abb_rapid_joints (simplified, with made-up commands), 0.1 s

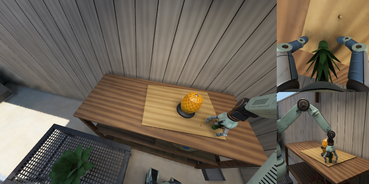R joints 20 32 103 3 37 -29, 455 -172 37, 1 -1 -100, 99 12 0, 87, tips 0 -52 147, 44 26 146, -45 26 146. Torso joints 285. Base. Camera 44 238 672, 61 24 -76, 37 -93 0
MoveAbsJ [19.8,32.0,103.4,3.3,37.2,-29.3], v10, fine, tool0;
g_MoveTo 87.3;
Set_thumb [0.0,-52.2,146.7];
Set_index [44.4,25.7,146.5];
Set_middle [-44.7,25.6,146.2];
Set_torso [284.7];
Set_base [0.0,0.0,0.0];

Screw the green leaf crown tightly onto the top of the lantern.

g_MoveTo 83.5;
Set_thumb [0.0,-46.1,146.7];
Set_index [39.6,22.8,146.4];
Set_middle [-39.4,22.8,146.2];
Set_base [0.0,-0.3,0.0];
